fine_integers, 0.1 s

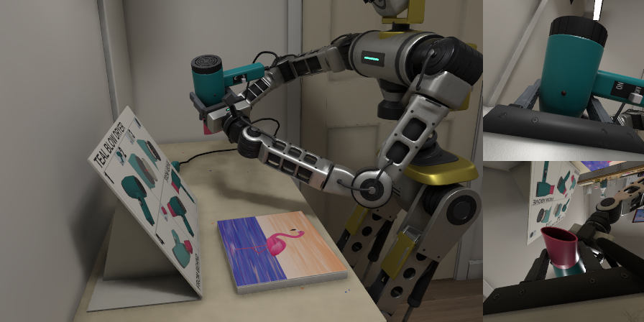R 508 -116 1003, 44 89 9, -89 45 -7, 54. L 521 -96 1074, 38 -80 47, -93 -32 20, 77. Base. Camera 631 991 1248, -16 -93 -32, -98 19 -4
50791,-11551,100270,-8568,12775,8411,5435,52079,-9593,107443,11026,-5393,15887,7669,0,0,0

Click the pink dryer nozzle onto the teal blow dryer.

50627,-11657,99749,-8497,12615,8514,4448,51939,-9843,106969,11075,-5376,15793,6653,7,-1,-1
